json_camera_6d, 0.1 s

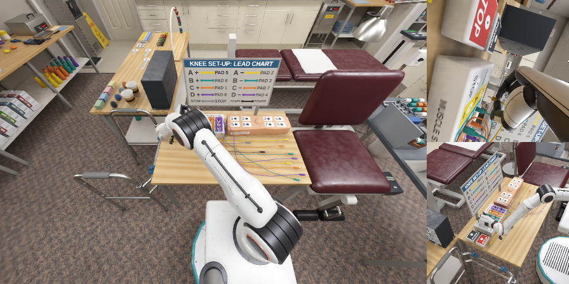R -123 -183 1049, 81 -19 55, -50 -71 49, 0, tips 25 53 154, 27 78 156, 9 64 88, -14 62 79, -31 59 72. Base. Head 0 54. Camera 864, 0 -58 -81
{"arm": {"position": [-0.123, -0.183, 1.049], "rotation": [-0.300, 0.676, 0.673, -0.498, -0.713, 0.494], "gripper": 0.000, "thumb": [0.025, 0.053, 0.154], "index": [0.027, 0.078, 0.156], "middle": [0.009, 0.064, 0.088], "ring": [-0.014, 0.062, 0.079], "little": [-0.031, 0.059, 0.072]}, "base": [0.000, 0.000, 0.000], "head": [0.001, 0.951]}

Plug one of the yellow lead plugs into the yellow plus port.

{"arm": {"position": [-0.124, -0.177, 1.060], "rotation": [-0.274, 0.676, 0.684, -0.498, -0.709, 0.500], "gripper": 0.000, "thumb": [0.027, 0.062, 0.149], "index": [0.028, 0.071, 0.152], "middle": [0.009, 0.064, 0.089], "ring": [-0.015, 0.062, 0.078], "little": [-0.031, 0.059, 0.072]}, "base": [0.000, 0.000, 0.000], "head": [0.000, 0.951]}
